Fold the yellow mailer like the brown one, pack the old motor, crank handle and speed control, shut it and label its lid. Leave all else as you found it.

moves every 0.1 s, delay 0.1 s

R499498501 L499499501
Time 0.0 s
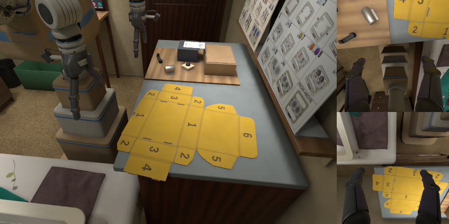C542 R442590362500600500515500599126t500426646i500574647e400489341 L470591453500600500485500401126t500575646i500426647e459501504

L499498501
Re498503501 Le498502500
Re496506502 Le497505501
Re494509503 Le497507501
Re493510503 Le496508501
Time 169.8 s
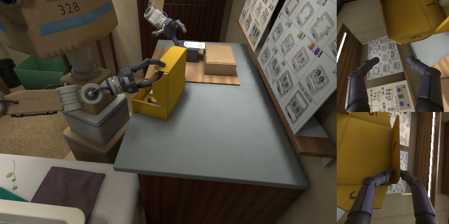C542 R494585395591480537475404508000t500497644i500511648e379585348 L515583453551508414509598515064t500540646i500460647e485555563

R501510500494500485500t500504498
R500507500496500491500
Ri500475486
hold
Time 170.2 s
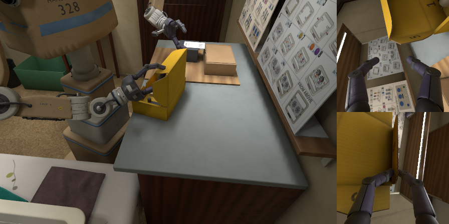C542 R495587395585465539456412516000t500496644i500510647e383588353 L515583453551508414509598515064t500540646i500460647e485555563

hold
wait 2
L498499499
L498498498
hold
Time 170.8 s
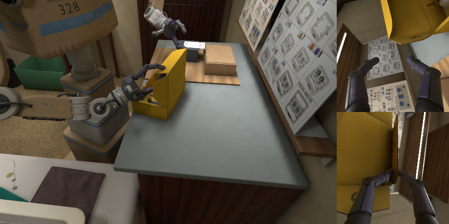C542 R494587395585464539456412516000t500496644i500510647e383588353 L515583453551508414509598515064t500540646i500460647e485555563

hold
Ri500476487
R498503500500500502500t500502500i500488495
R497502500501500503500t500499500i500501500
R496502500501500504500t500498500i500502500
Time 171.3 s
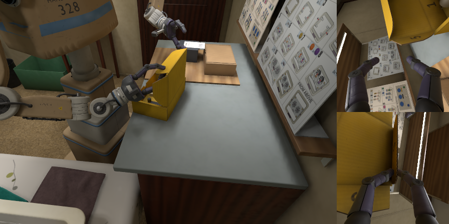C542 R494587395585465539456411516000t500495645i500510647e383588353 L515583453551508414509598515064t500540646i500460647e485555563

R495501499501499504500t500495500i500503499
R492502498501499504500t500487501i500507498
R488502496501500504500t500476501i500518496
R483503494501500504500t500472501i500526495
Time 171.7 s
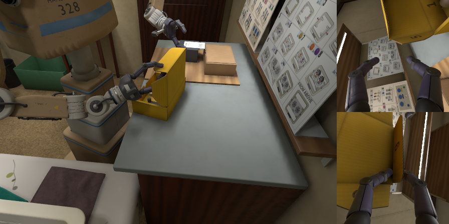C542 R493588394587469538461409515015t500489645i500521649e380587351 L515583453551508414509598515064t500540646i500460647e485555563

R480503493501500503500t500479500i500524495
R479502492502499503500i500517497
R481501491501500503500t500495500i500506499
R484498490500500504500i500495502e487489487 L499499500
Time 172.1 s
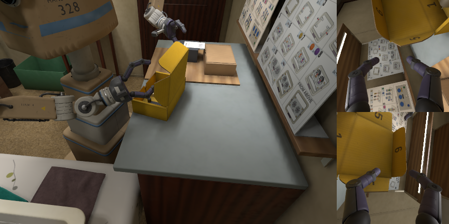C542 R485589391589474538467406513070t500461646i500548644e372585347 L515583453551508414509598515064t500540646i500460647e485555563

R486495490500500505500i500491503e488487485
R487494489500501505500e488486486
R488494488500501504500
R492492488499501505500
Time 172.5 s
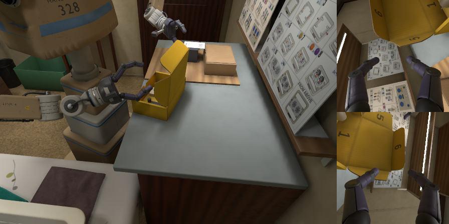C542 R479588386591480537474404513066t500459646i500542646e366579341 L515583453551508414509598515064t500540646i500460647e485555563

R498491488499501506500i500499500
R502491488499501506500
R503491488498502506500
R504492489498502507500
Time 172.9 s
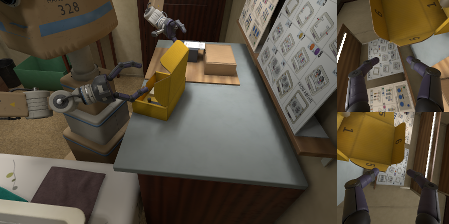C542 R478585381593489535483403514065t500459646i500541646e363573336 L515583453551508414509598515064t500540646i500460647e485555563

R506492490499502507500
R508495490499502507500
R509497492500502507500
R509498492500502507500
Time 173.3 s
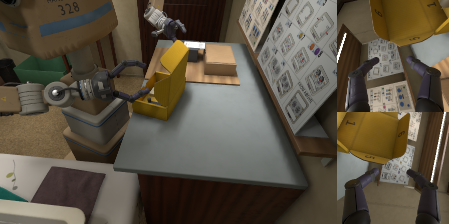C542 R481583376595499533493402517065t500459646i500541646e364569333 L515583453551508414509598515064t500540646i500460647e485555563

R508498492499502506500
R505498495499501504500
R501498499
hold
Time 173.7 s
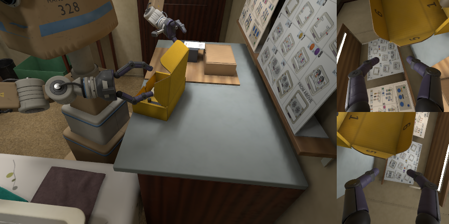C542 R485583373595508530502402517065t500459646i500541646e367566331 L515583453551508414509598515064t500540646i500460647e485555563

hold
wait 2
R500499500
R500498499
R500498499
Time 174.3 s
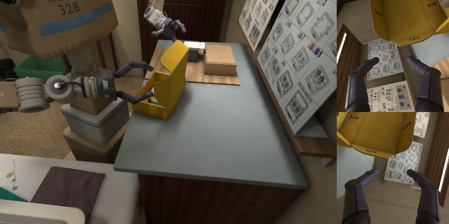C542 R485583373595508530503402518065t500459646i500541646e367566331 L515583453551508414509598515064t500540646i500460647e485555563

hold
hold
R510500514499507500500 L498499491501496499500
R519501527497513501500 L497500482501492499500
R512502536497510502500 L497500478502490499500e506530466
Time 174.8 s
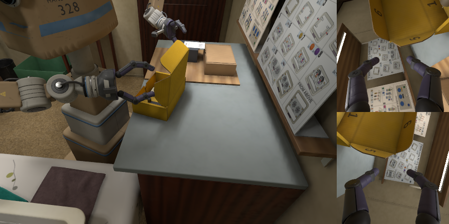C542 R487583374596508527503402518065t500459646i500541646e369569332 L515583451553508416510598516064t500540646i500460647e486557561

R500504539497502501500 L495501478502491500500e503531462
R492507531496495500500 L482503475502495500500e496533463
R489507520494490499500 L470505474502500498500e491531467
R488508513493486498500 L471507482504507496500
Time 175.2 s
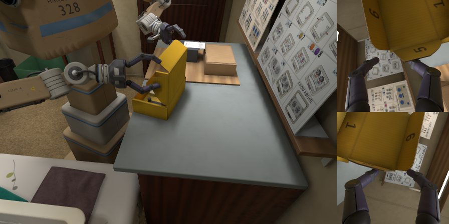C542 R489586389597511521506403523065t500459646i500541646e374580341 L512584441562510422508598520064t500540646i500460647e486570546

R490507506494484497500 L478509493505513494500
R491506504496483497500 L485508501503516494500
R491506503496484496500i500498500 L489506504501518494500
R491505503495484497500 L491506505501519494500
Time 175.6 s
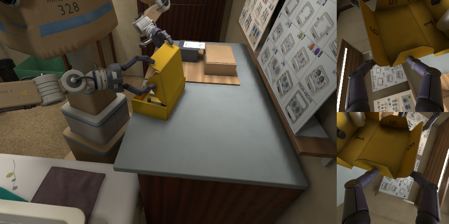C542 R484589392591510541496405532066t500459646i500541646e373574336 L502588437551511414519595523064t500541646i500460647e487570546

R492504503495483497500 L491506505501518494500
R493504502495483498500t500501500 L492505505502518495500
R493505502494484498500 L493505504503518495500
R494505502493484499500i500497500 L494505504504518494500
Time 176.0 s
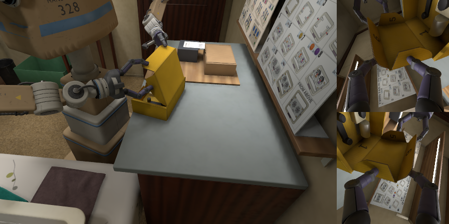C542 R481592394579510561483408536066t500459646i500541646e374568332 L498591438527509404533593518064t500541646i500460647e489560554

R494505502492484499500 L494505504505518494500
R494505502492484499500i500497501 L494505503505517494500
R494505502492484499500t500501501 L494505503505517494500e510484495
R495505502492485499500 L494505502505517494500
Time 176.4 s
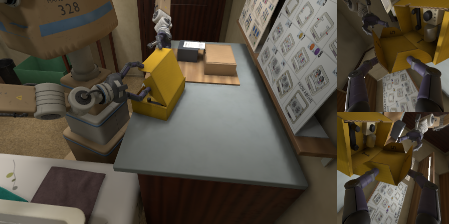C542 R478595395562516576472413541065t500459646i500541647e380564329 L495594440502515401546588514064t500541646i500460647e492552556

R494506503491485498500t500501500i500497500 L494505502506517493500
R494506503490485498500t500501500 L494506501507516492500
R495506503490486499500i500496500 L493506501507515491500
R495506503489486499500t500501500i500496499 L493506501507515491500
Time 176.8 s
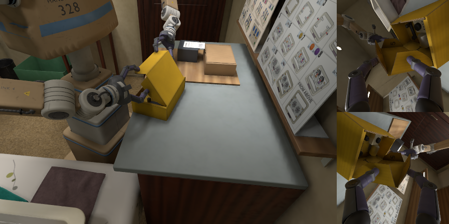C542 R475598396545526586461420545065t500459646i500541647e389559328 L493597441480524405557582509064t500541646i500460647e496546553

R495507504488486499500 L493507501508515491500
R495508503487488499500 L494508501510514491500
R494508503486490499500 L493508500511512489500
R494508503485491499500 L493508500511510488500t500499501
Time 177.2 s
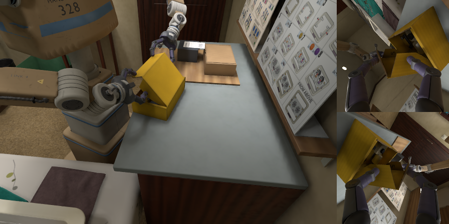C542 R473602396529540587451428549063t500460646i500540647e398553328 L490601442465539415569573505064t500541646i500460647e500540548

R494507503486491499500 L493508501510509489500
R496504502491494499500t500501499 L495505501507506493500
Lt500499500
hold
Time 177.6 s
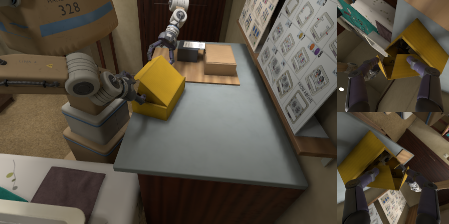C542 R471605397520555581444438556063t500459646i500539647e404548329 L488605443462556426579561506064t500541647i500460647e503535543

Rt500501500 Lt500499499
R499498501499500499500 L499498499
R497495500493503497500i500498500e494493495
R495492499488507494500i500499500e487490491
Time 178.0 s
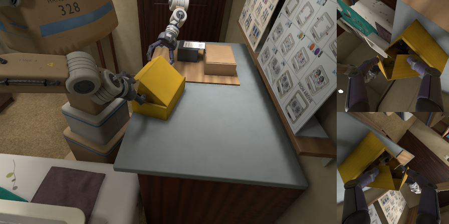C542 R471605397520556580444439556063t500459646i500539646e404548329 L488606443462556426579561506064t500541646i500460647e503535542

R494490499486508493500
R495490499486507492500i500501500
R496491500487504489500
R497492501489500485500t500499500
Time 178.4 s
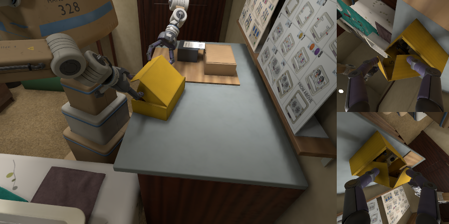C542 R469602396533568565445457572062t500460646i500538646e398544325 L488605443462556426579561506064t500541646i500460647e503535542

R498493501490498484500i500501500
R499493502490498484500
R499493502490499484500
R499494503490498485500
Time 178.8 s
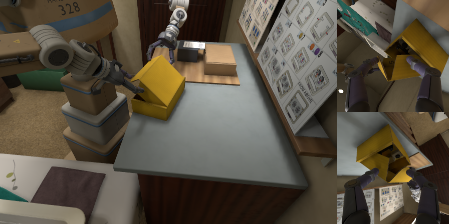C542 R469600396548568554438483577063t500459646i500539646e393544323 L488605443462556426579561506064t500540646i500459647e503535542

R500494504491496487500 Li500502500
R502495506493494490500
R505497510496489497500
R508498513498485504500
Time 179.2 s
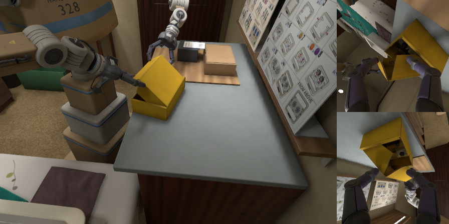C542 R470597398559565549432506573064t500459646i500539646e391545323 L488605443462556426579561506064t500540646i500459647e503535542

R509499515499483507500
R509500516499483508500
R509501516497484508500e541486517 Lt500500501
R510502516494485508500 L499497501500501499500
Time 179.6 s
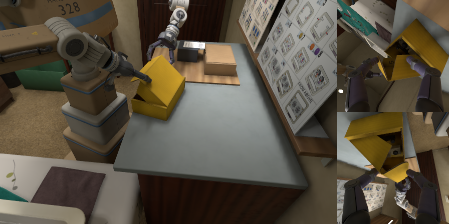C542 R474598404540570559416501555064t500459646i500540646e404543327 L488605443462556426579561506064t500540646i500459647e503535542

R510504517491487509500 L502484508500505496500i500502500e500485503
R508504517490489508500t500501500 L506471513500510492500e499474506
R504503511493493505500 L508467507500517485500e504468495
R500501504497498502500t500502501 L510471497500523480500t500500499i500499500e507466479
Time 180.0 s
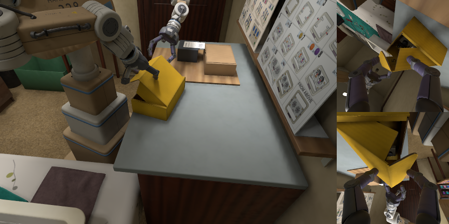C542 R478600411518580557407495537066t500458646i500540646e422535338 L489599446460558429583556500063t500541647i500461647e503529544

L511473489501526477500
L510478487501526477500
Rt500502500 L510484486501526477500
L509491484501525478500
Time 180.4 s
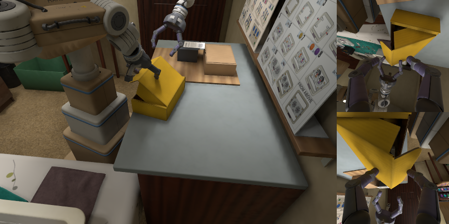C542 R478600412516582555407494535065t500459647i500541646e425534340 L494589444459572444591527468064t500541646i500460647e505514533

L510498481501526477500
Rt500502500 L510504479500526477500
L510508477500526476500
Ri500498501 L510510478500525476500
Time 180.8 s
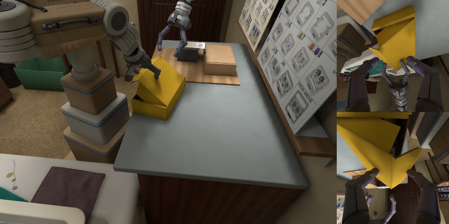C542 R478600412516582555407495535065t500459646i500541646e425534340 L500588436466585460575499434064t500541646i500460647e504504514

L509511477500525476500e489495457
Ri500498500 L509511477500525477500e490502462
L510512478500525477500e490505465
Rt500502499 L510512478500525477500e490507468
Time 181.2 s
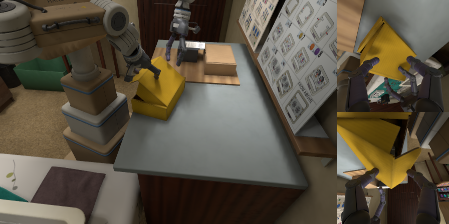C542 R478600412516582555407495535065t500459646i500541647e425534340 L505594426484594470541479411064t500541646i500460647e500502497

Ri500498500 L509512478500525477500e489508470
L509512479500525476500e490511472
L508513481500525476500e492513477
L507517483500524478500e494516481
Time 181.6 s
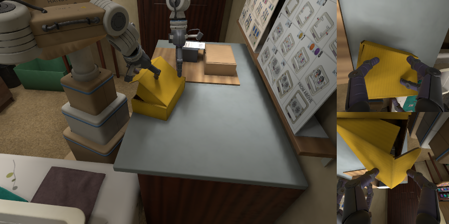C542 R478600412516582555407494535064t500460646i500540647e425534340 L510600416507596473496473404064t500541646i500460647e495504484

L504529488500516485500e499528486
Ri500498499 L501540494499508493500e505543492
L496542500499503497500e506545497
Rt500501500i500499499 L492537504e504537499
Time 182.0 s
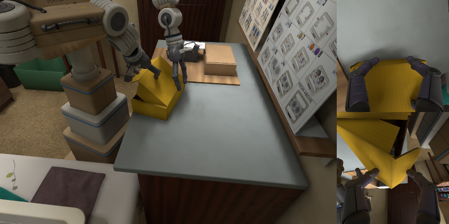C542 R478600412516582555407494535063t500460646i500540647e425534340 L513612410520593469466478409064t500541646i500460647e494516478

Ri500499500 L493519504e502522499
R499499501
Rt500500501
L498500502
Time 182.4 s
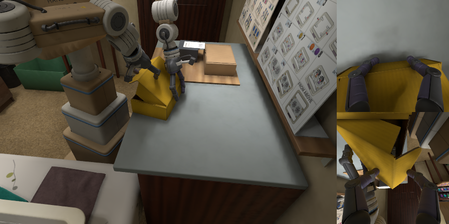C542 R478600412516582555407494535063t500461646i500540646e425534340 L511622411522593469464478409064t500541646i500460647e496525478

R500500501t500499500
R502502500498500497500
R504506500497499494500 Li500501500
R505507499497499494500
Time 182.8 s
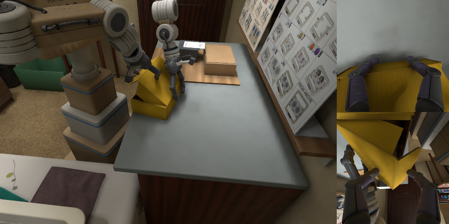C542 R479601412518582554406497535064t500460646i500541646e425534340 L511622411522593469464478409064t500541646i500460647e496525478

R505507498498499495500
R506507498498500496500
R506507498498500497500i500497501
R506507499499500497500i500496501
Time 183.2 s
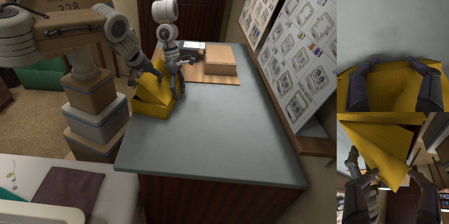C542 R482605411523583552406504534066t500460646i500542646e424536340 L511622411522593469464478409064t500541646i500460647e496525478

R505508499499500497500i500494500
R502509500498501496500i500493500
R500508501498501495500i500492500
R498509501498500494500t500502500i500495500
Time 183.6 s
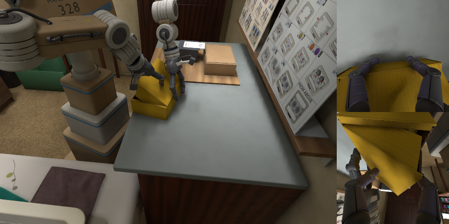C542 R483608410526582550406509534067t500459646i500543647e424538341 L511622411522593469464478409064t500541646i500460647e496525478

R497509502498500494500t500507499i500490499
R498506501498500496500t500511499i500484498
Rt500505500i500490499
hold
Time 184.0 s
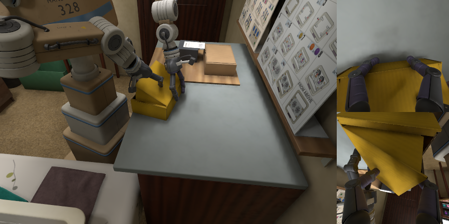C542 R483611410532581548407517533063t500462645i500541646e422541339 L511622411522593469464478409064t500541646i500460647e496525478

Rt500504500i500494500
R497501501
R493501503t500502500i500497500
R490501504501500502500t500502500i500498500
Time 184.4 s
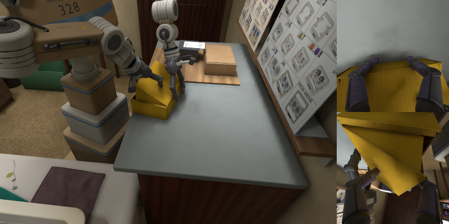C542 R482611410533581548407517533064t500461646i500541647e422541339 L511622411522593469464478409064t500541646i500460647e496525478

R489500504503499507500t500503500i500499500
R491498503505499514500t500509500i500494500
R493498503507500517500i500492499
R493500503507500517500i500489499
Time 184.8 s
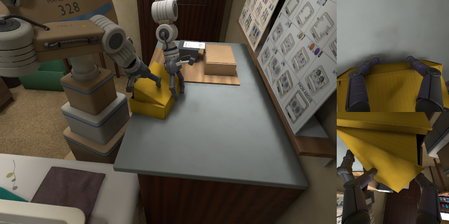C542 R479610411523582553406505533071t500456646i500544647e423541339 L511622411521593469465478409064t500541646i500460647e496525478

R491506504506499514500t500512499i500489499
R490512504504499511500t500514499i500489499
R490518504t500516499i500489499
R489522504500499506500t500518499i500488498
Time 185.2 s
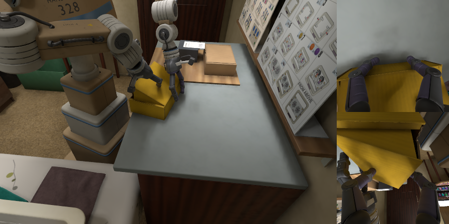C542 R479609411515580558406493534070t500453645i500539647e425540341 L510622411521593469465478409064t500541646i500460647e496525478

R489523504t500519499i500487498
Rt500520500i500486498
Rt500521500i500485498
Rt500522500i500483498
Rt500523499
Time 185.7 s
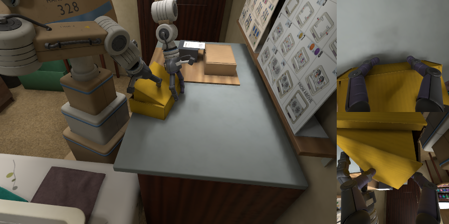C542 R479609412518580558406496534070t500452644i500539646e424541340 L511622411521593469465478409064t500541646i500460647e496526478

Rt500522499
R490520504500499510500t500521499i500485498
R491518503499499506500t500521500
R491515503497499503500t500520500i500486499
R492512503496500500500
R493509503496500498500t500522499i500484498
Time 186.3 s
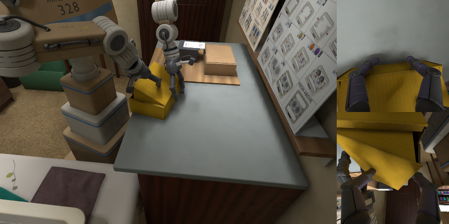C542 R478610412520581555406501534070t500452645i500539646e423541340 L511622411521593469465478409064t500541646i500460647e496526478

R494505502497500497500t500524498i500481497
R496501501497500496500t500525498i500479497
R500498501497500496500i500482497
R501497500498500498500t500513498i500488498
